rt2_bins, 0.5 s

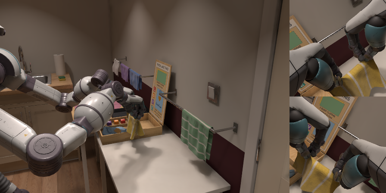R 805 36 1018, 14 20 -97, 87 44 22, 0, tips 22 54 150, 30 66 154, 6 66 153. L 777 140 1021, 23 -10 -97, -97 0 -23, 0, tips 21 -48 154, 27 -67 156, 6 -65 153. Base. Camera 693 -1215 1543, 12 94 -31, 99 -13 -1

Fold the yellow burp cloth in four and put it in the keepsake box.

0 125 138 128 127 127 125 254 128 128 128 128 128 128 128 128 128 126 138 128 129 127 125 255 128 128 128 128 128 128 128 128 128 128 128 128
